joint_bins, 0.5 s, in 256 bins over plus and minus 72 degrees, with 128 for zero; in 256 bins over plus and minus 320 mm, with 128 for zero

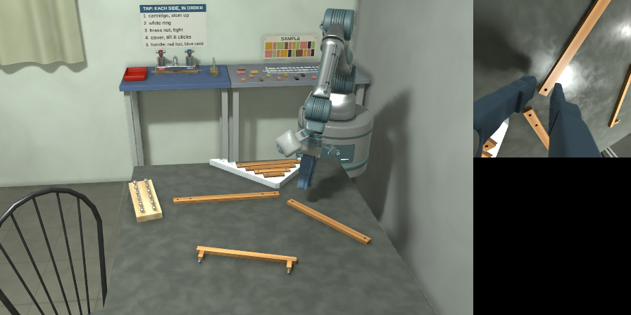R joints 15 40 89 -7 31 104, 699 -197 824, 32 -15 -94, 85 -39 35, 26. Torso joints 51. Base. Camera 1966 -327 1584, -88 -6 -46, -7 100 0

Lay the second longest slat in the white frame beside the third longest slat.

116 152 83 122 161 165 73 128 128 128 128
